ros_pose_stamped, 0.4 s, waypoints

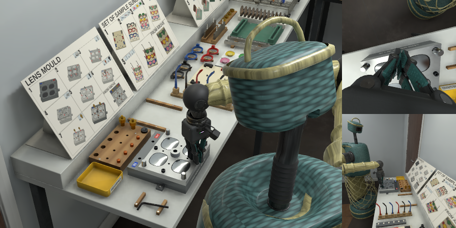R 615 -146 75, 0 0 -100, -12 99 0, 3. Base. Camera -404 477 1115, 72 -37 -59, -47 -88 -1
pose: {position: {x: 0.6153, y: -0.1456, z: 0.0749}, orientation: {x: 0.059, y: -0.998, z: 0.000, w: 0.001}}
gripper: {position: 0.0035}
base: {forward: 0.0000, left: 0.0000, turn_left: 0.000}

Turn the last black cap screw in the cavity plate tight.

pose: {position: {x: 0.6157, y: -0.1459, z: 0.0753}, orientation: {x: -0.351, y: -0.936, z: 0.001, w: -0.002}}
gripper: {position: 0.0000}
